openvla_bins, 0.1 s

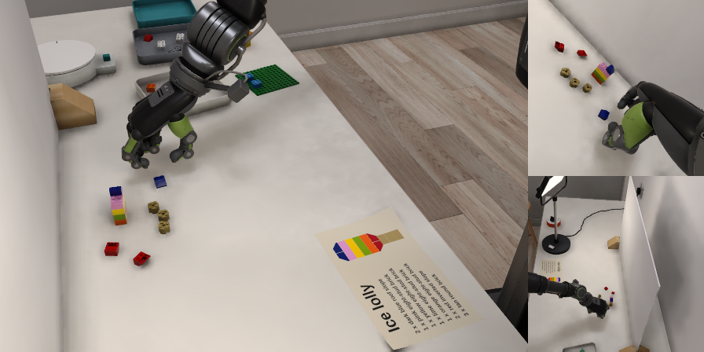R -156 -19 828, 2 79 61, -94 21 -25, 19, tips 18 27 98, 20 74 98, 7 50 71, -12 46 64, -26 44 58. Camera 520, -1 -79 -61

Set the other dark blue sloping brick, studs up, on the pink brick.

127 133 128 128 127 127 57 128 128 128 128 128 128 128 128 128 128 128 128 128 128 128
